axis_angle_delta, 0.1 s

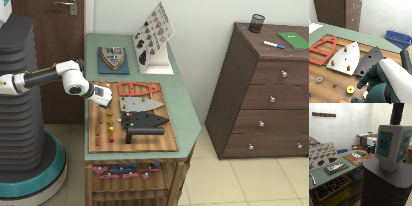R 492 -329 115, -1 47 -88, 100 2 0, 9, tips 15 30 124, 15 63 125, 7 44 75, -10 40 66, -21 39 60. Base. Camera 489 -1422 979, 16 77 -61, 99 -11 13

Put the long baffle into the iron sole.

position: 0.0 0.0 -3.2; rotation: -0.46 0.61 0.65 0.4; gripper: 0.9; thumb: 0.0 0.0 0.0; index: 0.0 0.0 0.0; middle: 0.0 0.0 0.0; ring: 0.0 0.0 0.1; little: 0.0 0.0 0.0
base: 0.0 0.0 0.0
